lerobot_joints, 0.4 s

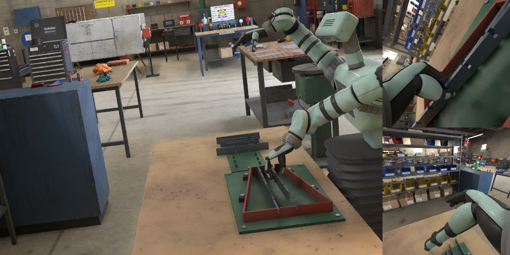R joints 146 62 -82 110 -134 102 -75, 503 -42 431, 54 51 -67, 75 -66 10, 81, tips 13 -10 103, 18 89 104, 3 90 105. L joints 30 116 -36 125 64 -51 77, 462 461 62, 6 26 -96, -99 -10 -9, 1, tips 13 -32 105, 19 -45 106, 3 -46 105. Torso joints 179. Base. Camera 587 1932 646, 8 -96 -25, -99 -5 -13
{"right_j1.pos": 145.9, "right_j2.pos": 61.6, "right_j3.pos": -81.9, "right_j4.pos": 109.6, "right_j5.pos": -133.9, "right_j6.pos": 102.1, "right_j7.pos": -74.8, "right_grip.pos": 100, "right_thumb_x.pos": 12.6, "right_thumb_y.pos": -10.3, "right_thumb_z.pos": 103.3, "right_index_x.pos": 17.8, "right_index_y.pos": 89.0, "right_index_z.pos": 104.3, "right_middle_x.pos": 3.4, "right_middle_y.pos": 89.6, "right_middle_z.pos": 105.3, "left_j1.pos": 30.0, "left_j2.pos": 116.0, "left_j3.pos": -36.1, "left_j4.pos": 125.4, "left_j5.pos": 63.8, "left_j6.pos": -51.2, "left_j7.pos": 76.9, "left_grip.pos": 1, "left_thumb_x.pos": 13.3, "left_thumb_y.pos": -31.8, "left_thumb_z.pos": 104.8, "left_index_x.pos": 19.0, "left_index_y.pos": -44.8, "left_index_z.pos": 105.8, "left_middle_x.pos": 2.6, "left_middle_y.pos": -46.2, "left_middle_z.pos": 105.1, "t1.pos": 178.6, "forward.pos": 0.0, "left.pos": 0.0, "turn_left.pos": 0.0}

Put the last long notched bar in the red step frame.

{"right_j1.pos": 145.9, "right_j2.pos": 61.7, "right_j3.pos": -81.9, "right_j4.pos": 109.7, "right_j5.pos": -133.9, "right_j6.pos": 102.1, "right_j7.pos": -74.8, "right_grip.pos": 100, "right_thumb_x.pos": 12.6, "right_thumb_y.pos": -10.3, "right_thumb_z.pos": 103.3, "right_index_x.pos": 17.8, "right_index_y.pos": 89.0, "right_index_z.pos": 104.3, "right_middle_x.pos": 3.4, "right_middle_y.pos": 89.6, "right_middle_z.pos": 105.3, "left_j1.pos": 29.3, "left_j2.pos": 113.5, "left_j3.pos": -36.3, "left_j4.pos": 125.6, "left_j5.pos": 61.0, "left_j6.pos": -53.1, "left_j7.pos": 79.1, "left_grip.pos": 0, "left_thumb_x.pos": 14.8, "left_thumb_y.pos": -49.0, "left_thumb_z.pos": 98.3, "left_index_x.pos": 16.9, "left_index_y.pos": -33.2, "left_index_z.pos": 100.7, "left_middle_x.pos": 3.6, "left_middle_y.pos": -41.1, "left_middle_z.pos": 102.7, "t1.pos": 178.7, "forward.pos": 0.1, "left.pos": 0.1, "turn_left.pos": 0.0}
